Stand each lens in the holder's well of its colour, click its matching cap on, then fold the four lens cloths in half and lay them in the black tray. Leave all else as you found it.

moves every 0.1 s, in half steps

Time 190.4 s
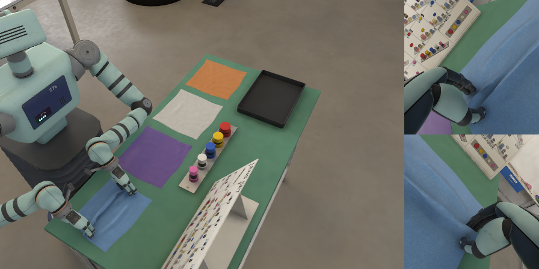C549 R396769368502600499584498445018t514530602i517560605m503562604e305739360 L424769410502600498416503555033t513477603i517434605m503428605e435734491

Rt499481503i500508501m500508501 Lt499515502i500493500m500496500
Rt499471503i500519501m500517501 Lt499523502i501488500m500492501
Rt499471501i500521500m500518500 Lt499525501i501488500m500492500
Rt499471499i500515499m500513500 Lt499527499
Rt500473497i500506499m500504499 Lt499527498
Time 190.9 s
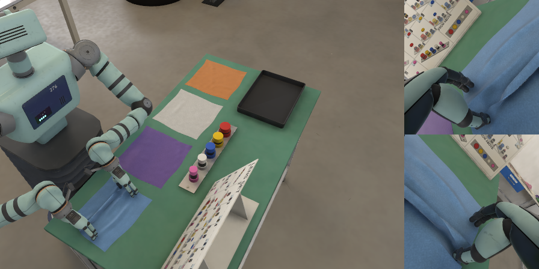C549 R396768368502600499584498445060t513507605i517580605m503581605e305739360 L425768410502600499416502555057t513490605i518421606m503420605e435734491

Rt500475496i500501500 Lt500526497
Rt500481496m500499500 Lt500522496
Lt500516495
Rt500507502i500497501m500497501 Lt500496501i499504500m500503500
Rt500523504i500492501m500493500 Lt500475504i499511501m500508500
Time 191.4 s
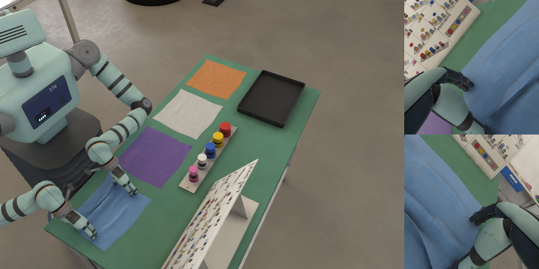C549 R396769368502600499584498445079t513489603i517579606m503582605e305739361 L424769410502600499416503555078t512511603i518422606m503419605e435734491

Rt501535503i500485500m500489500 Lt501462503i499518500m500512500
Rt502538499i500481499m500487499 Lt502463500i500518499m500512499
Rt502533497i500484498m500491499 Lt502467497i500514498m500509499
Rt502528494i500486497m500489499 Lt501504498i501488499m500496500
Rt500490499i500509500m500501501 Lt500514498m500493501
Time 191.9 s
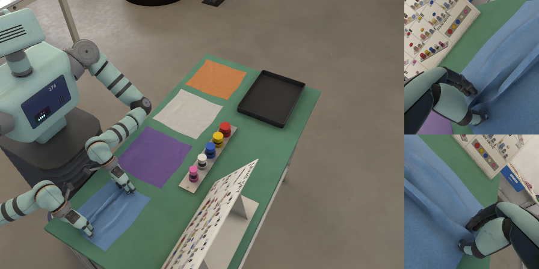C549 R396769368502600499584498445019t514529602i517556604m503566604e305739360 L424768410501600499416502555039t513484605i518435605m503429605e435734491

Rt499472501i500518501m500508501 Lt500520498
Rt499473502i500522501m500512501 Lt500518499i500494500
Rt499477500i500518499m500511500 Lt500518499
R496496503t499480499i500505499m500504500 L496496503t500515499
Rt500482499i500499500m500499500
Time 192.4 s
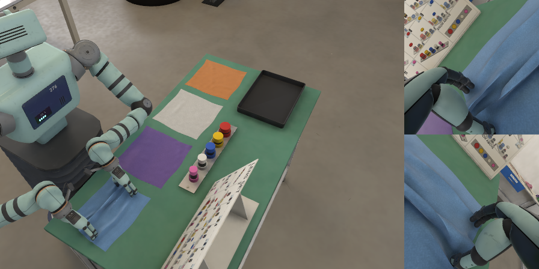C549 R396768368502600499584498445066t512500604i517579605m503578605e305739360 L424768410502600499416502555067t513504603i518424605m503424605e435734491

Rt500491499m500498500 Lt500501500
Rt500503500 Lt500493501
Rt500508501 Lt500491501
hold
hold
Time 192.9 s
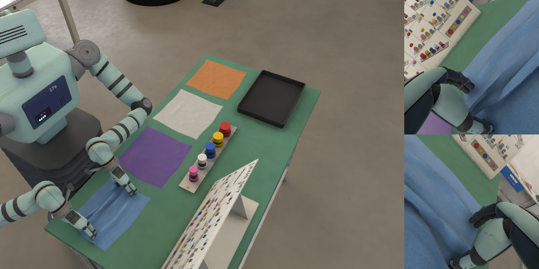C549 R396768368502600499584498445062t513502604i517576605m503576605e305739360 L424768410502600499416502555061t513498604i518424605m503424605e435734491

R499494502t500500501i500502500m500502500 L499494502t500501500i500498500m500498500
R501490503t500499500 L501492503
R504492500 L508492497
R505496498 L514496494
R505500498 L509500495
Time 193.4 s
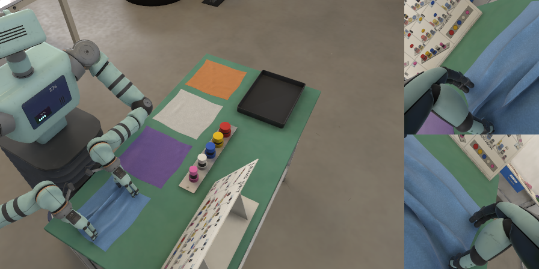C549 R397768367502600499584498445064t513501604i517578605m503578605e306738360 L426768409502600499416502555064t513499604i518423605m503422605e435733491

R502502501 L503504499
R499502502
L498500504
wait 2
Rt500503500i500497500m500497500 Lt500495500i500503500m500503500
Rt500505500i500494500m500495500 Lt500493500i500505500m500505500
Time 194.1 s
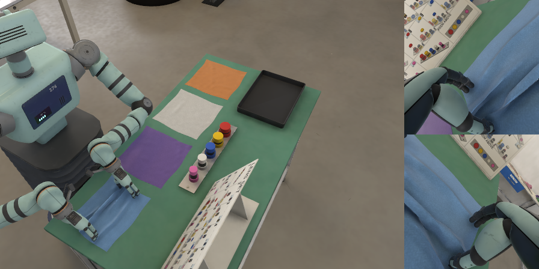C549 R397768367502600499584498445063t513501604i517577605m503577605e306739360 L426769408502600499416502555063t513499604i518423605m503423605e435733491

R498498504t500506500
Rt500505500i500494500m500495500 Lt500493500i500505500m500505500
R501498503t500505500i500495500m500495500 Lt500494500i500505500m500505500
Rt500505500i500495500m500495500 L502500501t500494500i500505500m500505500
Rt500505500i500495500m500495500 Lt500494500i500505500m500505500
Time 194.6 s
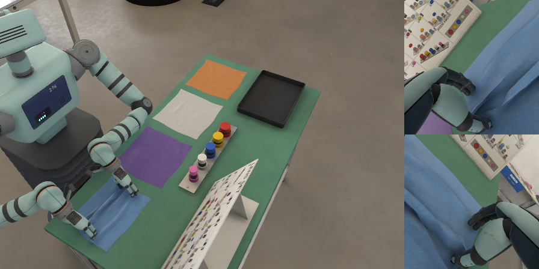C549 R397768368502600499584498445050t512506604i517569605m503570605e306739360 L426769408502600499416502555051t513494604i518431605m503430605e435733491

Rt500505500i500495500m500495500 Lt500499500i500505500m500505500
Rt500505500i500495500m500495500 Li500505500m500505500
Rt500505500i500495500m500495500 Li500505500m500505500
Rt500505500i500495500m500495500 Li500505500m500505500
Rt500505500i500495500m500495500 Li500505500m500505500
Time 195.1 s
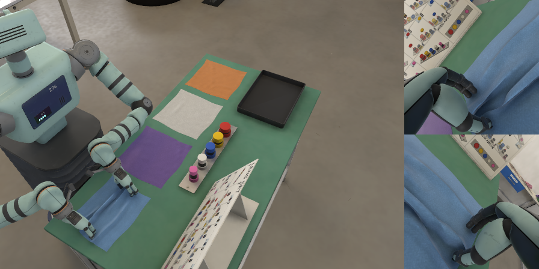C549 R397768368502600499584498445040t512509604i517561605m503562605e306739360 L426769408502600499416502555045t513494604i518438605m504435605e435733491

Rt501505500i500495500m500495500 Li500505500m500505500
Rt501506500i500495500m500495500 Li500505500m500505500
Ri500495500m500495500 Li500505500m500506500
Rt500506500i500495500m500495500 Li500505500
Rt500506500i500495500m500495500 Li500505500m500501500
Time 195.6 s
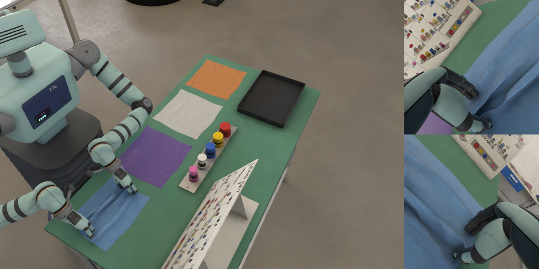C549 R397768368501600500584498445030t512512605i517554605m503555605e306739360 L427768408502600499416503555039t513494604i518445605m504439606e435733491

Rt500506500i500495500m500495500 Li500505500
Rt500507500i500495500m500495500 Li500505500m500500499
Rt500507500i500495500m500495500 Li500506500
Rt500508500i500495500m500495500 Li500506500
Rt501502500i500495500m500495500 Li500507499
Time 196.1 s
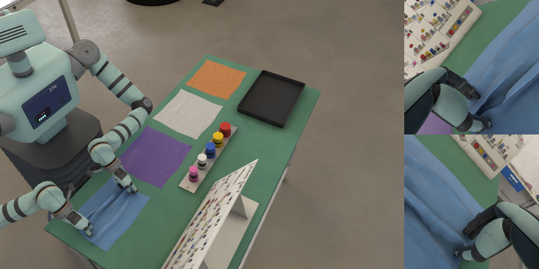C549 R397768368501600500584499445020t512515605i517547605m503548605e306739360 L427768408502600498416503555036t513493604i518451606m504439605e435733491

Ri500494500m500495500 Lt500495500i500504498
Ri500494499m500495500 Lt500490500i499506497m500502500
Ri501494499m500495500 Lt501486499i499508497m500504499
Rm500495500
Rt501508499i500499500m500499500
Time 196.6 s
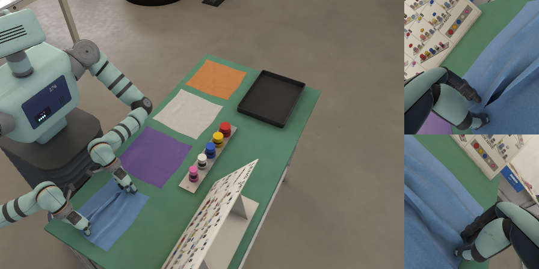C549 R397768368502600499584498445012t512515605i518539605m503541605e306739360 L426769408502600499416502555022t513485604i517459604m504442604e435733491

Rt501514498i499497499m500498499 Lt501491499i500503499m500503500
Rt501518497i499495498m500497498 Li500503499m500503500
Lt500493499i500503500m500503500
Rm500496499 Lt500493499i500503500m500503500
Rt500509498i499495498 Lt500493499i500503500m500503500
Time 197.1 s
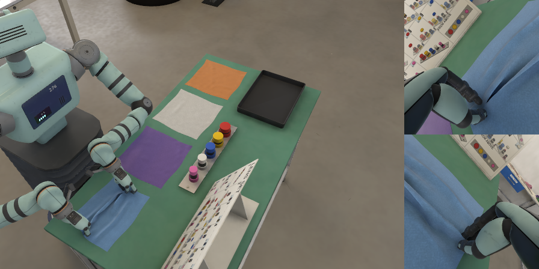C549 R397768368502600499584498445000t513525604i518537604m503539605e306739360 L426769408502600499416502555013t513479603i517462603m504446604e435733491

Li500504499m500503500
Rt501510498m501496498 Lt500494500
Lt500494499i500504498m500503500
Lt500492499m500503500
Lm500504500
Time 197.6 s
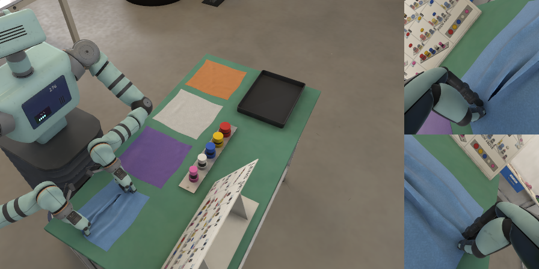C549 R397768368502600499584498445000t513525604i517537604m503539605e306739360 L426769408502600499416502555006t513476603i517467602m504449604e435733491

Rm501495498 Lt500493499
Li499501500
Lt501493499m500502500
Rt500510497
Lm500502500
Lt501493498
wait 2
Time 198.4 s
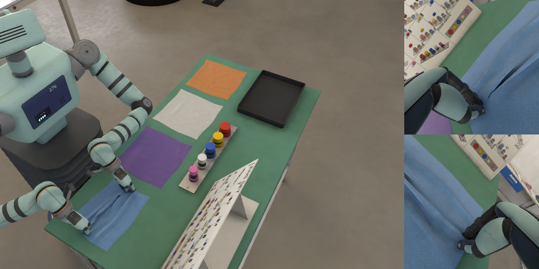C549 R397768367502600499584498445000t513525604i517537604m504539606e306739360 L426769408502600499416502555001t513473604i517465603m504454604e435733491

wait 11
R499498502 L499498502
R499496502 L499494502
R498492504 L499490502
R498486504 L499486502
R498482504 L498482504
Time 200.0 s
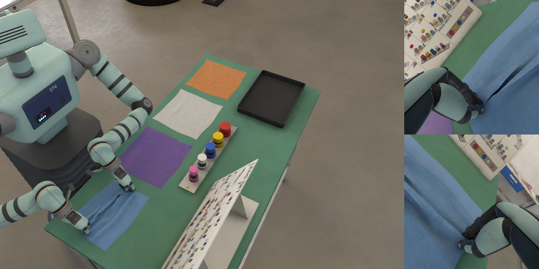C549 R397767367502600499584498445000t513526604i517537604m504538606e306738360 L426767408502600499416502555000t512472603i517465603m504455604e435733490

R499478502 L498480504
R499478502 L501478503
R499480502 L501478503
R499480502 L499480502t501497501i501497501m500503501
R500478504 L499480502e505492494
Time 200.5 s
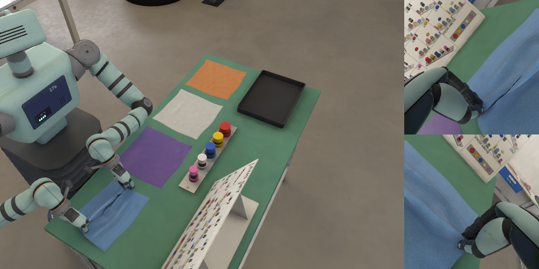C549 R397762367502600499584498445000t513526604i517537604m504538606e308738359 L426762408502600499416502555000t512472603i517464603m504455605e435733490

R501480503 L499482502t501496501i501494502m500503501
R499484502 L500484504t500495500
R499486502 L498488504t500494500
L499492502t500494500
L499494502t500497500m500501500
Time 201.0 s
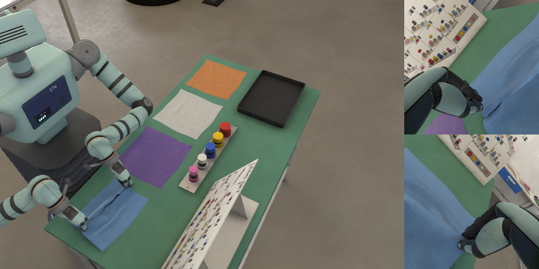C549 R397759367502600499584498445000t513526604i517537604m504538606e309737358 L426759408502600499416502555000t512467605i518458605m504458606e436732489

Lt501495498i499504499m500502499
Lt501491496i499507497m500503498
Lt501494498i499505499m500502499
Lt501496499i500503499
L495500502t501498499i500502499m500499500
L486504502t501501500i500498500m500496500
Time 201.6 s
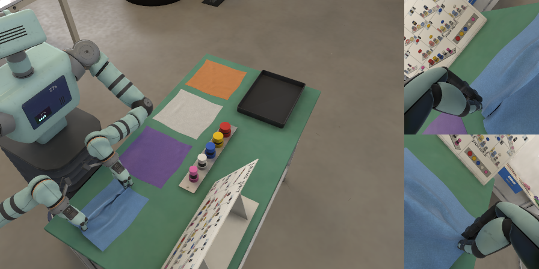C549 R397759367502600499584498445000t513526604i517537604m504538606e309737358 L426759408502600499416502555000t512466604i518458605m504459605e436732489

L484510501t501503500i500495500m500494500
L490514502t501510500i500488501m500489500
L496514503t500505500i500494500m500494500
L501512503t500508500i500491500m500491500
L501508503t500502500i500497499m500497500
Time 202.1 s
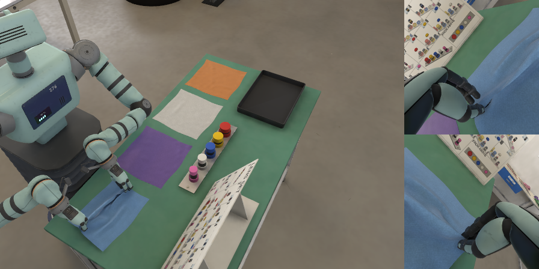C549 R397759367502600499584498445000t513526604i517537604m504538606e309737358 L424763408502600499416502555011t513473604i518449605m504449605e434733489

Lt500507500i500492500m500492500
Lt500511500i500489500m500489500
Lt500511500i500489500
hold
hold
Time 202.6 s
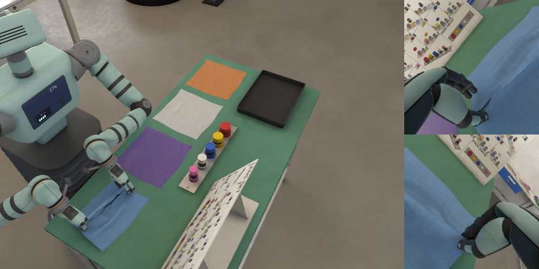C549 R397759367502600499584498445000t513526604i517537604m504538606e309737358 L424764408502600499416502555035t513484604i518436605m503436605e434733489

hold
hold
L498502504
L498512504
L499516502
L499516502
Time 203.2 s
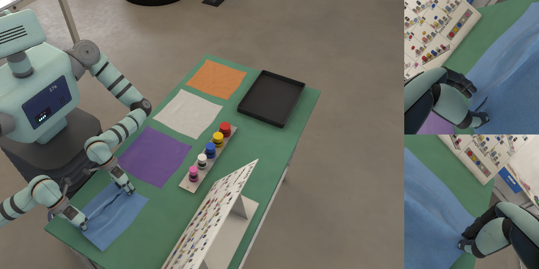C549 R397759367502600499584498445000t513526604i517537604m504538606e309737358 L424766408502600499416502555038t513486604i518435605m503436605e434734489

L499512502
L499506502
L499504502
L498502504
L498504504
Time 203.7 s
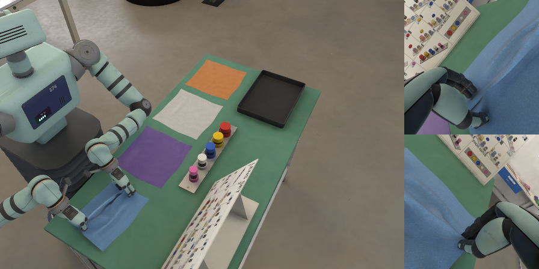C549 R397759367502600499584498445000t513526604i517537604m504538606e309737358 L424768408502600499416502555037t512485604i518435605m503436605e434734490

hold
Lt500505500i500497500m500497500
hold
Lt501506501
Lt501507501
L498502504t501510501i500497500m500496500
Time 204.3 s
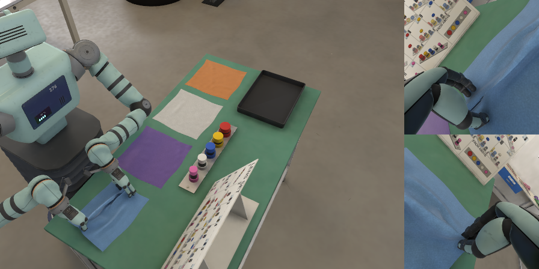C549 R397759367502600499584498445000t513526604i517537604m504538606e309737358 L424768408501600499416502555041t513486604i518432605m503433605e434734490

Lt501511500
Lt501512500
Lt501513500
hold
Lt500513500
Lt500517499i500496500m500497500
Lt500517499
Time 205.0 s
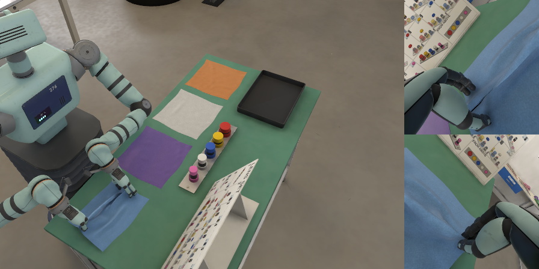C549 R397759367502600499584498445000t513526604i517537604m504538606e309737358 L424768408502600499416502555049t513491605i518429605m503429605e434734490

Lt500517498
hold
Lt501514497i500497500m500496500
Lt500511498
Lt500506499i500495500m500493500
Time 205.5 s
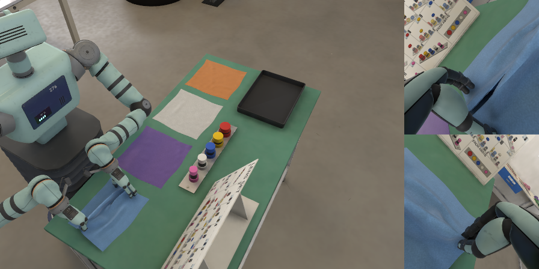C549 R397759368502600499584498445000t513526604i517537604m504538606e309737358 L424769408502600499416502555072t513509602i518424605m503425604e434734490

Lt500495502m500493501
Lt500494502i500494500m500490501
Lt500494502m500489501
Lt500495501m500489500
L502502501t500495501m501491499
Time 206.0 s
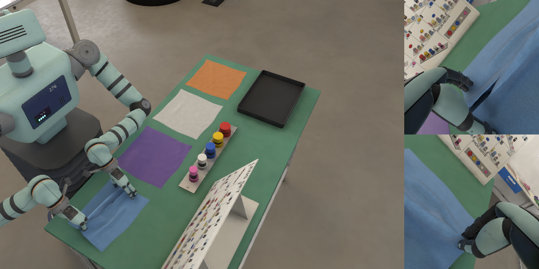C549 R397759368502600499584498445000t513526604i517537604m504538606e309737358 L424769408502600499416503555077t513507604i518418605m503417605e434734490

Lt500498501i499497500m501490499
Lm501491499
Lt500497501
Lt500496501m500503500
Lt500499500i500497499m499503501
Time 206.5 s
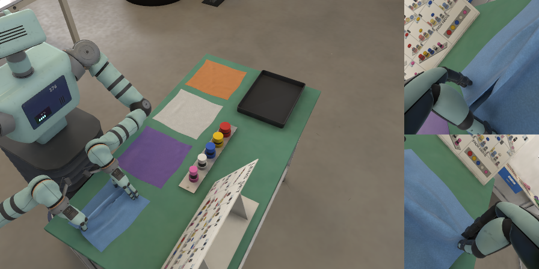C549 R397759367502600499584498445000t513526604i517537604m504538606e309737358 L424769408501600499416502555081t513508604i517414605m504408604e434734490

L500502504m499504501
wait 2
Lt500499500
hold
Lm499502501
Lt500498500
Lt501497500m499503501
hold
L501502503t501497500
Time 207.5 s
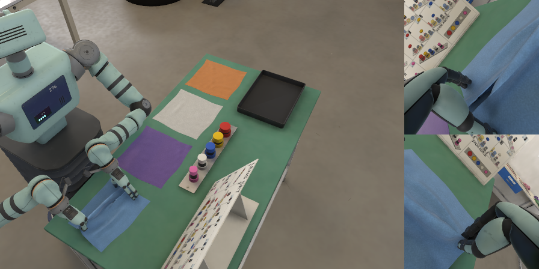C549 R397759367502600499584498445000t513526604i517537604m504538606e309737358 L424769408502600498417503555081t513508603i517412604m504410605e434734490

Lt501497501
Lm499504501
hold
Lm498504500
hold
hold
Lt500498500
hold
Lm500503501
Lt500497501
Lm500503501
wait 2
Lt500497500
Lm500502501
Lt500498500
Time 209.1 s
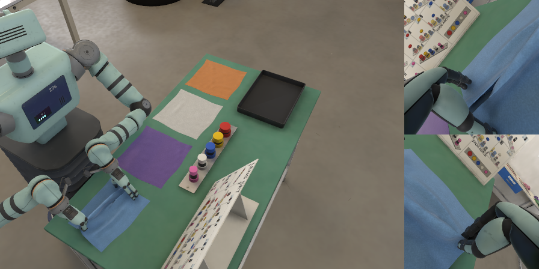C549 R397759367502600499584498445000t513526604i517537604m504538606e309737358 L424769408502600499416502555081t513507603i517412604m503412605e434734490

hold
hold
Lm501502500
hold
hold
hold
hold
hold
hold
Lm500501501
hold
hold
hold
hold
hold
hold
hold
hold
hold
hold
hold
hold
hold
hold
hold
Lm501500500
Lt499498500
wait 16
Lm500501500
Lm500501501
hold
hold
hold
hold
hold
hold
hold
Lm500501500
hold
hold
hold
Lm501500500
hold
hold
hold
hold
hold
hold
hold
hold
hold
hold
hold
hold
hold
Lm500500501
Lt500498501
hold
hold
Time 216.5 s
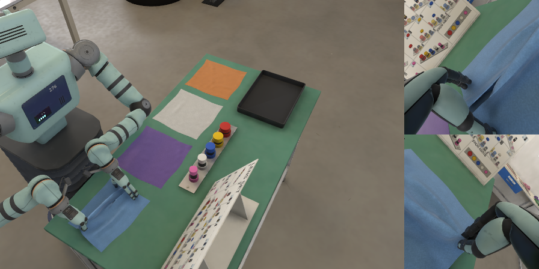C549 R397759368502600499584498445000t513526604i517537604m504538606e309737358 L424769408502600498416503555081t513506603i517412604m503411606e434734490

hold
hold
Lt500499500
hold
hold
hold
hold
Lm501500500
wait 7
L498500504497500496500m500500499
L496496503493500492500
L496496505495500493500
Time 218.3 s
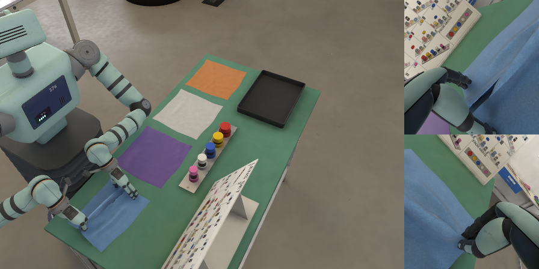C549 R397759367502600499584498445000t513526604i517537604m504538606e309737358 L424768408505600496416506554081t513507603i517412604m504412605e434735490

Lm500499500
L495500506e504496500
L492500507m500500501
L492502507t501500500
L492502507
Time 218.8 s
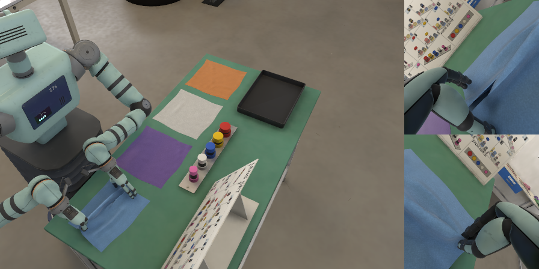C549 R397759367502600499584498445000t513526604i517537604m504538606e309737358 L423768409506600496416507554079t513503604i517412604m504411605e434735490

L492502507
L492502507
L491502509
L491502509
L492502507t501506499
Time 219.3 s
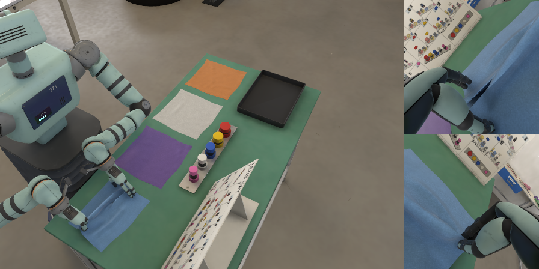C549 R397759367502600499584498445000t513526604i517537604m504538606e309737358 L422768410506600496416507554075t514499604i517412604m504411605e433736491

L490502506
L489502508t501507499
L489502508
L492502507
L492502507
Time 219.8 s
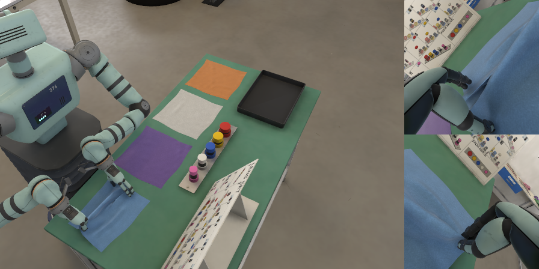C549 R397759367502600499584498445000t513526604i517537604m504538606e309737358 L420768411506600496416507554075t514499604i517412604m504411605e432737492

L491502509t502507500
L492502507
L493502505t501507499
hold
L496504505
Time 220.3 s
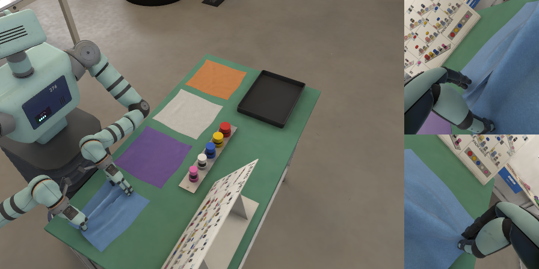C549 R397759367502600499584498445000t513526604i517537604m504538606e309737358 L419768412506600496416507554074t514498604i517412604m504411605e431738492

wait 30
Lt502508499
hold
hold
hold
hold
hold
hold
hold
Lt502508499
hold
hold
hold
hold
hold
hold
hold
hold
hold
hold
hold
hold
hold
hold
hold
hold
hold
hold
hold
hold
hold
R499502502 L496500503t502504501i500504501m500504500
R499508502 L496496503
R497516501 L496490503t502506499i500500501m499500500
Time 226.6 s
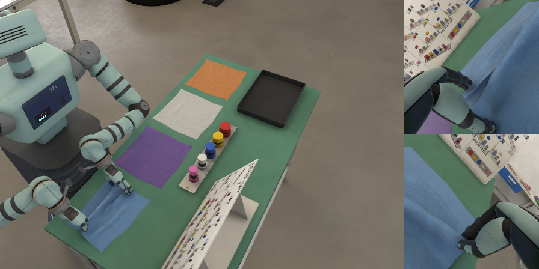C549 R397761367502600499584498445000t513526604i517537604m504538606e309738358 L419768412506600496416507554074t516501605i517415605m504415605e431738492

R497520501 L498482504t501503500i500501501m500501500
R499516502 L498476504t498504500i500499500m500499500
R499512502m500497498 L499474502t496502501i500502501m500501500
R499506502t500506498i501502500m499502499 L504474500t497503500e506492492
Rt500499500i501513503m499511501 L511476496500502500500t498500500m500502500
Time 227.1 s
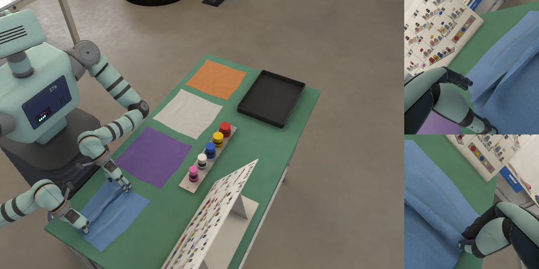C549 R397765367502600499584498445000t513526604i517537604m503539605e307738359 L419762411506600496417508555079t513506605i517415606m503414606e431738491

Rt499494500i501520502m500518501 L519482489t499497501m500501500
Rt499504501i500513502m500508500 L528488484502502501500t500488502i500505501m500503500
R499494502t500499501i500510499m500507499 L534492481503502504500t500497500i500502500m500504500
R499490502t500502500i500502499m500501499 L537494478t500499499m500504500
R502482501t500494500i500507500m500507500 L540494477501502503500t499502499i500501499m500504500
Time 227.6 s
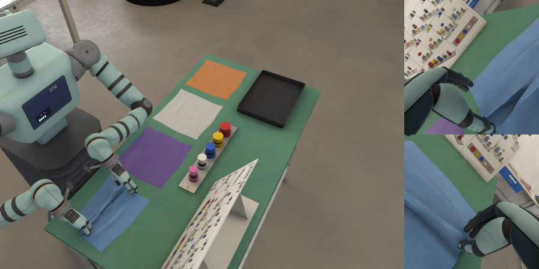C549 R397764367502600499584498445014t513526605i518553605m503553605e307738359 L428760406504600498417505556070t513500605i517418606m503419605e435732488

R504476500t500499500i500501500m500501500 L540496477501502503500t499499499i500502499m500505500
R509476495t500494500i500505500m500506500 L540496477501502503500t500497500i500503500e520470490
R514478489500502500500t500499500i500501500m500501500 L539498479i500504500m500505500
R521484484t500493500i500507500m500507500 L536500482499502502500t500496500i500505500
R528490478498502499500t500499500i500501500m500501500 L528502484i500504500m500503500
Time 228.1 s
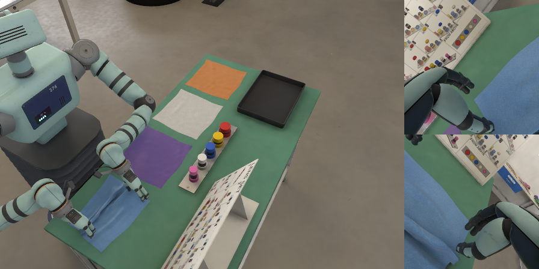C549 R401759364502600499583498444026t512520605i518559606m503559605e312737357 L439760400502600499418502558060t513497605i517424606m503425605e440726486

R532496475498504499500t500494500i500506500m500506500 L520502490t500499500i500501500m500501500
R534498476500504500500t500499500i500501500m500501500 L512500495t500493500i500504500m500504499
R533502478t500494500i500506500m500506500 Lt500499500i500501500m500501500
R528504483498502499500t500499500i500501500m500501500 L499498502500500500500t500494500i500504500m500502500
R520504487t500494500i500506500m500506500 Lt500502500i501500500m500499501
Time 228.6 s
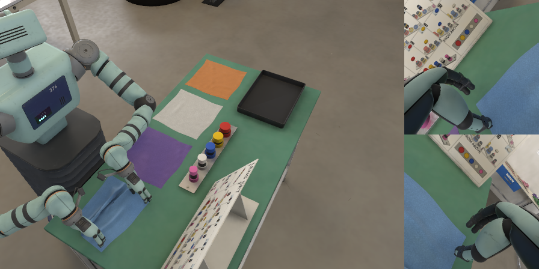C549 R410760357501600499582498442035t512515605i518564606m503564606e319737356 L441761398502600499418502558052t513492605i517427606m504428605e440725485

R512502495t500490500i500510500m500510500 Lm500499500
R504500500 Li500499500
hold
R499496502
hold
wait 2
